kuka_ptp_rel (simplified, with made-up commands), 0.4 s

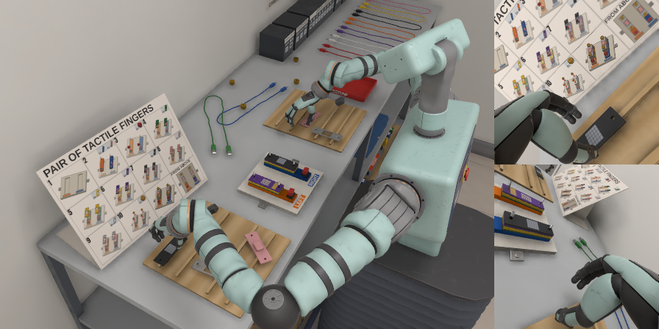R joints 46 79 -37 129 86 -64 43, 451 -212 930, 3 3 -100, 80 60 4, 42, tips 13 12 105, 18 66 105, 3 67 106. L joints 36 78 -27 104 79 -67 52, 542 389 903, 2 -1 -100, -100 2 -2, 44, tips 12 -11 105, 17 -67 105, 4 -68 105. Torso joints 216. Base. Camera 15 927 1847, 36 -64 -68, -87 -50 1

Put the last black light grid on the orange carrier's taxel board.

R: PTP_REL {A1 -5.03, A2 7.16, A3 2.49, A4 1.07, A5 -6.23, A6 0.50, A7 14.51}
R: GRIP(42.2)
L: GRIP(44.3)
